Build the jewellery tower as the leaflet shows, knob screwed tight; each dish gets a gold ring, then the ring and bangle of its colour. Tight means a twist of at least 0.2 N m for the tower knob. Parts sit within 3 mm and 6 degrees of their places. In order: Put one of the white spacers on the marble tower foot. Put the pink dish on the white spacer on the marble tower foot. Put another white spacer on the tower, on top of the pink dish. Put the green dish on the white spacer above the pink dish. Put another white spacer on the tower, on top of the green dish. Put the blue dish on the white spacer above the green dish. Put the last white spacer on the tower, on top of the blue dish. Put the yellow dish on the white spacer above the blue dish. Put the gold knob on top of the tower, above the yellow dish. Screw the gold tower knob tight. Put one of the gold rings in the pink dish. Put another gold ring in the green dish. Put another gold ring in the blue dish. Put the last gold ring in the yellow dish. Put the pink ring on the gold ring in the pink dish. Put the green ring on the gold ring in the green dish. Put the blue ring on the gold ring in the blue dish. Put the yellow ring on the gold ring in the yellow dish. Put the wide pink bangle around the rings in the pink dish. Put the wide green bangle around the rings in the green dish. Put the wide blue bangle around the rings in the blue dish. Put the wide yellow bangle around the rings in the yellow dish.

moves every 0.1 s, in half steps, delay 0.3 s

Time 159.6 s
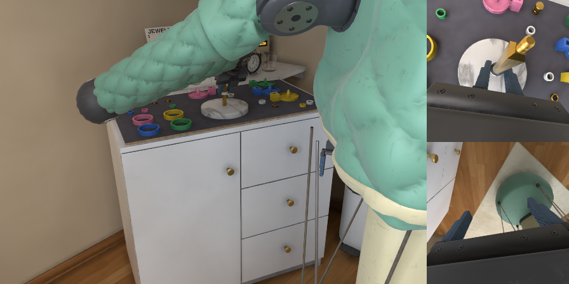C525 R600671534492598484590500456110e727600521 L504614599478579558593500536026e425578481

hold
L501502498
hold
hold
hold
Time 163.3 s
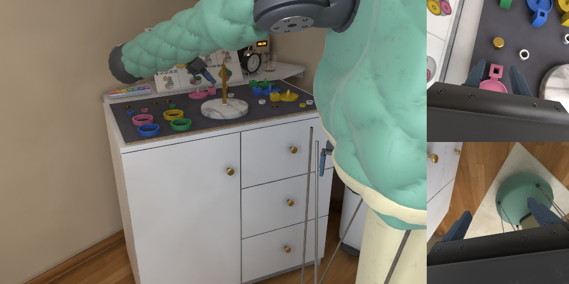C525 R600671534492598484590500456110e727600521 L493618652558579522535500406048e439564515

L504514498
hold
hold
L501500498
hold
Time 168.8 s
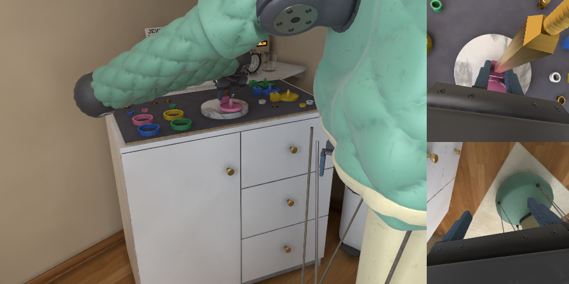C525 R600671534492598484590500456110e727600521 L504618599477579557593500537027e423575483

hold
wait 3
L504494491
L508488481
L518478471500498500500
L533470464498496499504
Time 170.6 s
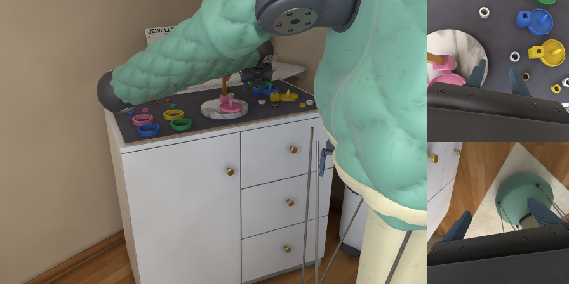C525 R600671534492598484590500456110e727600521 L533613605496580560600501506045e434578498

L507508512
hold
hold
hold
hold
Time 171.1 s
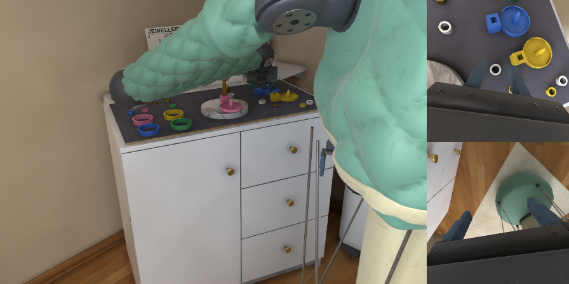C525 R600671534492598484590500456110e727600521 L542619617509579561599500485045e439578505

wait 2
L498502499
L498502499500502500500
hold
L501500498
hold
L501504498
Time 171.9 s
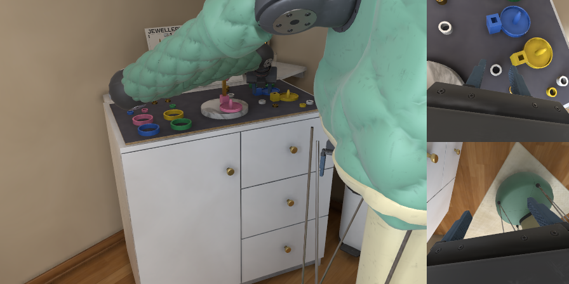C525 R600671534492598484590500456110e727600521 L542619617510579561599500484045e439578504

L503514499
L504526498
L503540499
L502542501
L502534501e511508505
L502520501502498501478e507502507
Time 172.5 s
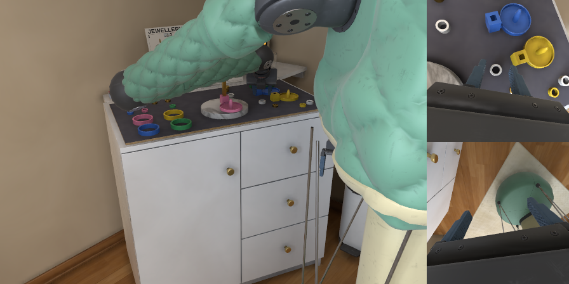C525 R600671534492598484590500456110e727600521 L542621618510579561599500484045e440580504

L501510498e506502506
L502504497500500500500
hold
hold
L500502500500500500496
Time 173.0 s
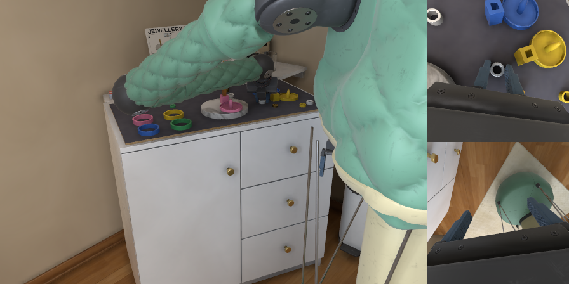C525 R600671534492598484590500456110e727600521 L543629618509579561599500485026e441582504

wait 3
L499492497
L498480496
L492454495500504500500
L485432490500510500500
L472408484497518501500
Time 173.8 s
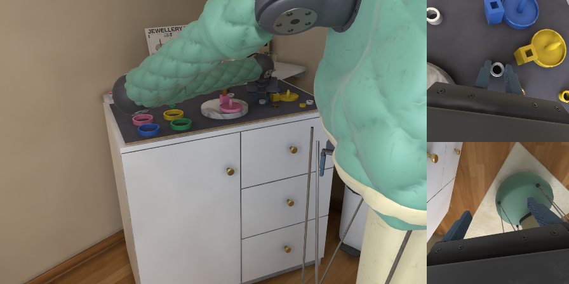C525 R600671534492598484590500456110e727600521 L543628618509579561599500484026e441582504

L464396479497522501500e449426493
L455386478497526501500
L451388473497530501500
L444394469497534501500
L436404463500538500500
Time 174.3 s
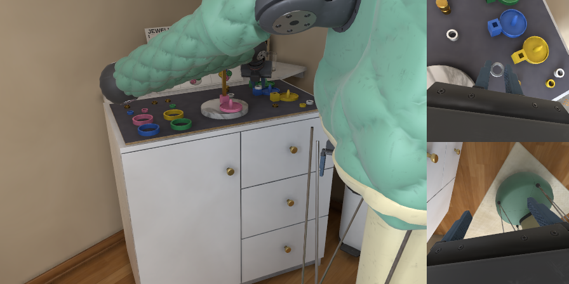C525 R600671534492598484590500456110e727600521 L538610615516579559597500474026e433571502

L427418458502544497500
L419432452502550497500
L419458452502550497500
L428480460502546497500
L448500474501536498500
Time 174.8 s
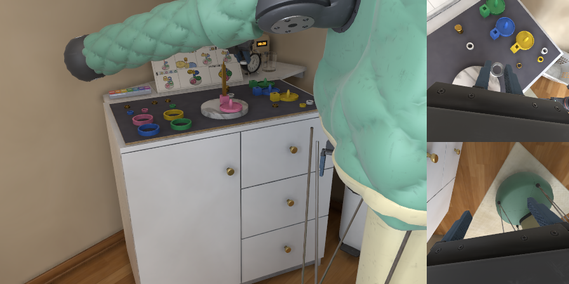C525 R600671534492598484590500456110e727600521 L522584607533580551584500446026e416552489

L469508485500522500500e493488486
L489510491499512502500
hold
hold
hold
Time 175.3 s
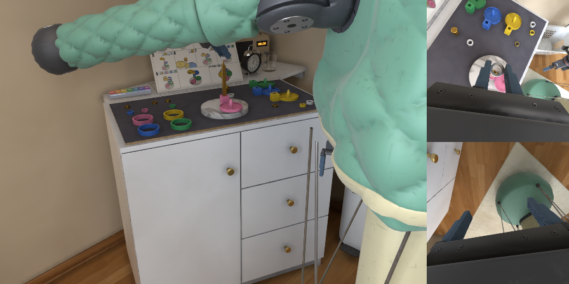C525 R600671534492598484590500456110e727600521 L506579599550578537560500420026e408543474

hold
L501500498
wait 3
L504504498
L504510498
L504520498
L501528498
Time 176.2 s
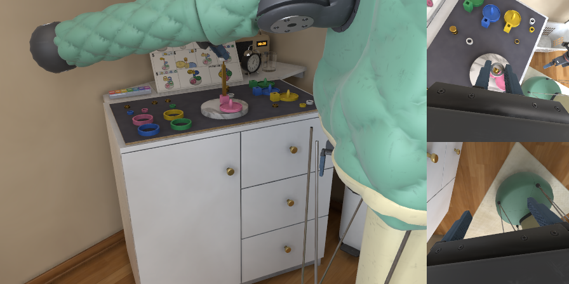C525 R600671534492598484590500456110e727600521 L505579598550579536559500419026e407543474

L502538497
L504546498
L504558498
L501570498
L501576498
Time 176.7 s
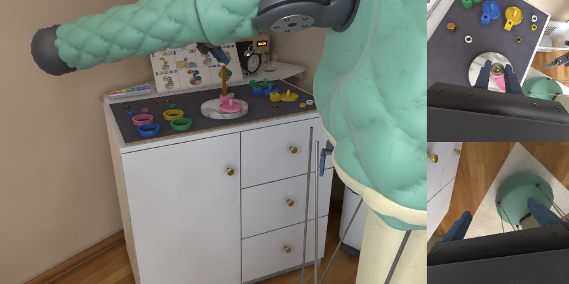C525 R600671534492598484590500456110e727600521 L506585598550579536559500419026e408545473

L503580499
L503574499e511524509
L502566497
L501546498
L502526497502500501514
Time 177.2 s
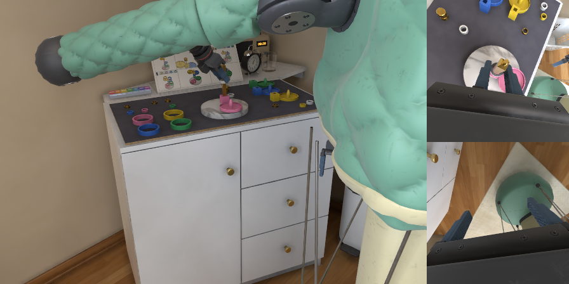C525 R600671534492598484590500456110e727600521 L506603598550579536559500419026e409551473

hold
L502504497
L503500499
hold
hold
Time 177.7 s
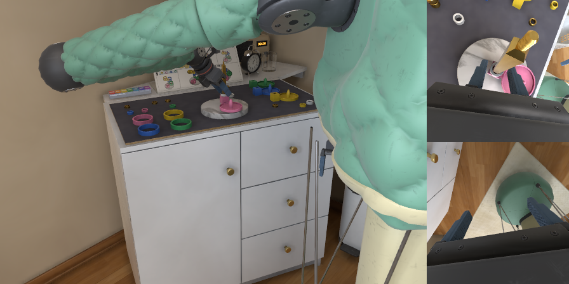C525 R600671534492598484590500456110e727600521 L506613598550579537558500419040e410554473

hold
L493498496
L484494492500500500507
L466492494500502500500
L452488505501508498500
L445488526501518498500
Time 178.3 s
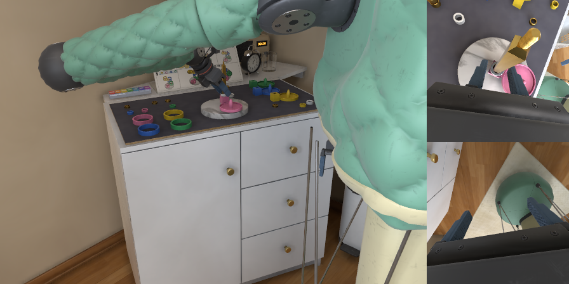C525 R600671534492598484590500456110e727600521 L505613598550579536559500419040e410554473

L447490552500524500500
L472496577495524508500
L501500591491520518500e551512616
L535504597486514529500e567502643
L554504597484508540500
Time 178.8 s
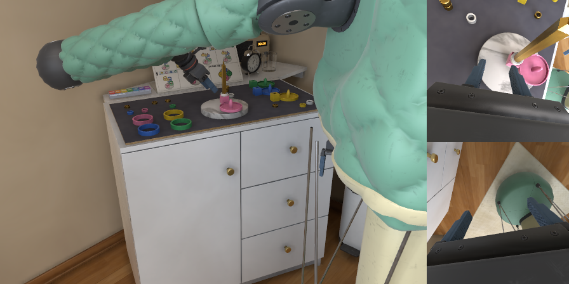C525 R600671534492599485590500456110e727600521 L492610605555578530548500412047e410553472

L568506597482504546500
L568506594482502546500
L572506594482502546500
L572506592483502548500
L570506586482502550500e655462648
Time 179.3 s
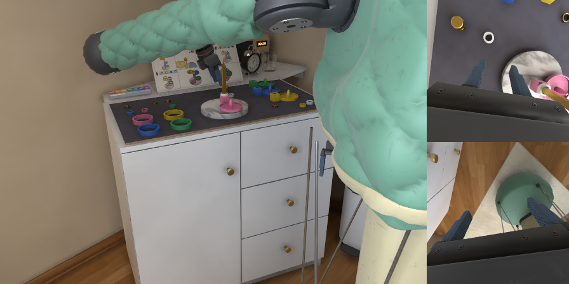C525 R600671534492598484590500456110e727600521 L502612630532594513539499408047e426553505

L570506579482502550500e667460636
L568504572483502548500e675464620
L561504561487500546500
L556502558487500542500
L552504553489500538500
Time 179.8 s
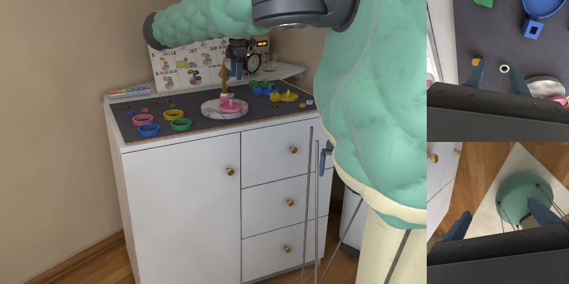C525 R600671534492598484590500456110e727600521 L520614652492600496536499407047e460545541

L546506547490500534500
L537508538490500530500
L529506528495502523500
L518504516499502513500
L505502503500500507500
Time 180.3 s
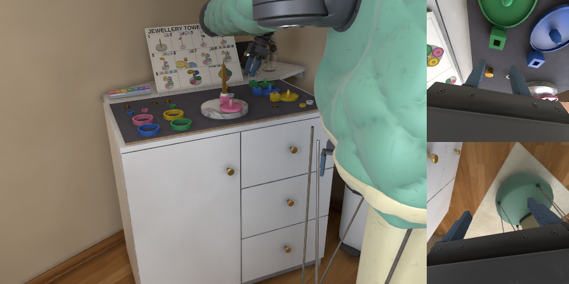C525 R600671534492598484590500456110e727600521 L534615668459590483536499407047e509540562

hold
hold
hold
L496510495
L494522494
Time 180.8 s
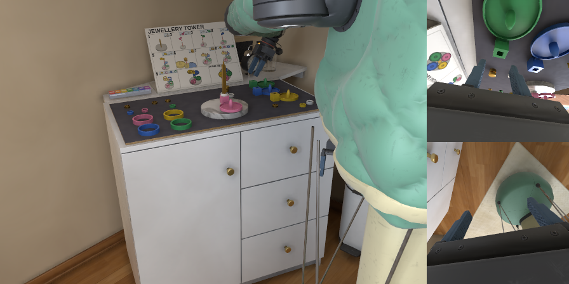C525 R600671534492598484590500456110e727600521 L537616670453587482536500407047e520541563

L495536492
L500542493
L500538493
L500526493502500501474
L498514492
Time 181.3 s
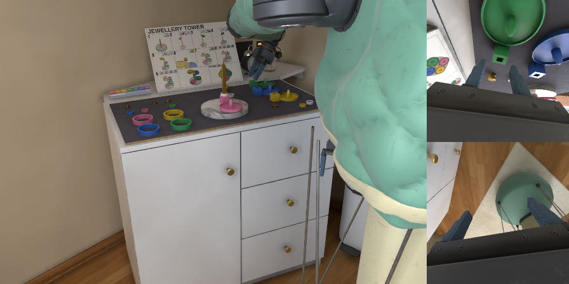C525 R600671534492598484590500456110e727600521 L537621670453586482536500407047e521543563

L498506492501500498500
hold
hold
L498502492500500500492
hold
